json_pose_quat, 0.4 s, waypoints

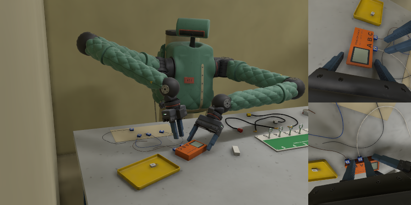R 769 -340 56, 28 17 -94, -51 86 0, 26. L 804 -258 26, 34 -61 -72, -87 -50 0, 92. Camera 1794 -760 592, -90 27 -34, 27 96 4
{"right": {"position": [0.769, -0.340, 0.056], "rotation": [0.160, -0.261, 0.951, 0.044], "gripper": 0.026}, "left": {"position": [0.804, -0.258, 0.026], "rotation": [0.190, 0.802, -0.464, 0.325], "gripper": 0.092}}

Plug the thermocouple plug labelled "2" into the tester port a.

{"right": {"position": [0.739, -0.357, 0.104], "rotation": [0.159, -0.261, 0.951, 0.044]}, "left": {"position": [0.787, -0.230, 0.082]}}
